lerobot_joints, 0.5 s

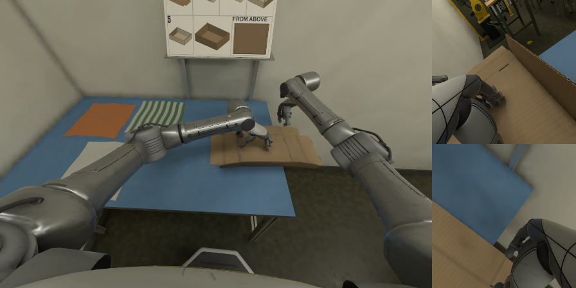R joints 57 31 -37 59 51 -85 19, 765 -281 850, -43 -3 -90, 90 11 -43, 27, tips 15 21 122, 17 81 123, 6 47 81, -11 43 72. L joints 60 15 -62 82 68 -60 -16, 620 -136 821, 0 4 -100, -9 100 4, 104, tips 9 10 133, 25 -113 135, 6 -112 136, -11 -113 132. Torso joints 720. Base. Head 5 50. Camera 132 6 1414, 64 6 -77, 9 -100 0
{"right_j1.pos": 56.5, "right_j2.pos": 31.1, "right_j3.pos": -36.7, "right_j4.pos": 59.3, "right_j5.pos": 51.1, "right_j6.pos": -84.9, "right_j7.pos": 19.3, "right_grip.pos": 26, "right_thumb_x.pos": 14.8, "right_thumb_y.pos": 20.9, "right_thumb_z.pos": 122.2, "right_index_x.pos": 16.5, "right_index_y.pos": 80.8, "right_index_z.pos": 123.5, "right_middle_x.pos": 6.5, "right_middle_y.pos": 47.1, "right_middle_z.pos": 80.5, "right_ring_x.pos": -10.9, "right_ring_y.pos": 43.5, "right_ring_z.pos": 71.6, "left_j1.pos": 59.8, "left_j2.pos": 15.0, "left_j3.pos": -62.1, "left_j4.pos": 81.6, "left_j5.pos": 68.1, "left_j6.pos": -60.1, "left_j7.pos": -16.3, "left_grip.pos": 100, "left_thumb_x.pos": 8.7, "left_thumb_y.pos": 10.2, "left_thumb_z.pos": 133.0, "left_index_x.pos": 25.0, "left_index_y.pos": -112.7, "left_index_z.pos": 134.8, "left_middle_x.pos": 6.3, "left_middle_y.pos": -112.3, "left_middle_z.pos": 135.7, "left_ring_x.pos": -11.4, "left_ring_y.pos": -113.1, "left_ring_z.pos": 131.6, "t1.pos": 720.0, "forward.pos": 0.0, "left.pos": 0.0, "turn_left.pos": 0.0, "pan.pos": 4.9, "tilt.pos": 49.9}

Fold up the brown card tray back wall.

{"right_j1.pos": 63.0, "right_j2.pos": 22.6, "right_j3.pos": -40.7, "right_j4.pos": 34.7, "right_j5.pos": 52.2, "right_j6.pos": -74.8, "right_j7.pos": 11.8, "right_grip.pos": 26, "right_thumb_x.pos": 15.1, "right_thumb_y.pos": 21.3, "right_thumb_z.pos": 122.3, "right_index_x.pos": 16.6, "right_index_y.pos": 81.2, "right_index_z.pos": 123.4, "right_middle_x.pos": 6.9, "right_middle_y.pos": 47.0, "right_middle_z.pos": 80.3, "right_ring_x.pos": -10.9, "right_ring_y.pos": 43.4, "right_ring_z.pos": 71.2, "left_j1.pos": 60.2, "left_j2.pos": 14.4, "left_j3.pos": -62.8, "left_j4.pos": 80.5, "left_j5.pos": 68.1, "left_j6.pos": -60.9, "left_j7.pos": -16.0, "left_grip.pos": 100, "left_thumb_x.pos": 9.0, "left_thumb_y.pos": 10.1, "left_thumb_z.pos": 132.7, "left_index_x.pos": 25.0, "left_index_y.pos": -112.9, "left_index_z.pos": 134.4, "left_middle_x.pos": 5.5, "left_middle_y.pos": -115.1, "left_middle_z.pos": 136.4, "left_ring_x.pos": -11.3, "left_ring_y.pos": -113.3, "left_ring_z.pos": 131.6, "t1.pos": 719.6, "forward.pos": 0.2, "left.pos": 0.0, "turn_left.pos": 0.0, "pan.pos": 5.0, "tilt.pos": 49.9}
